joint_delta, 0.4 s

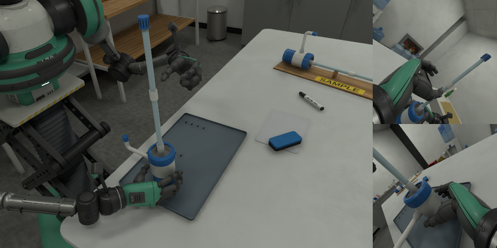R joints 20 28 -31 88 107 -36 -5, 498 -8 59, -16 94 -28, 98 18 4, 89, tips 15 -4 125, 21 101 126, 4 99 126, -12 98 122, -28 97 106. L joints 8 22 3 120 94 -43 28, 491 105 303, 6 -100 4, -99 -6 -15, 46, tips 15 -16 124, 24 -77 125, 6 -77 125, -10 -40 66, -22 -39 59. Torso joints 229. Base. Camera 858 -426 667, -42 66 -63, 86 51 -4

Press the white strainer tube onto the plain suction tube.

R494540549503537447493502t500497499i500499500m500500500r500504500l500502499 L499502499502497501508500t500500500i500500500m500501500r500500500l500500500 B500500500
